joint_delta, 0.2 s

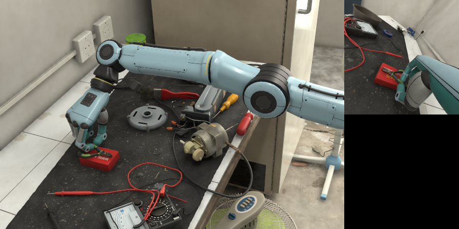R joints -46 64 9 19 45 80 -84, 774 761 24, -8 12 -99, -56 82 14, 1, tips 21 41 128, 23 65 130, 8 54 75, -12 51 67, -26 50 60. Camera -266 855 838, 78 -25 -58, -35 -94 -6

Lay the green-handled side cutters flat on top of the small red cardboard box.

R500499501500500499499506t501495500i499505500m500500500r500500500l500500500
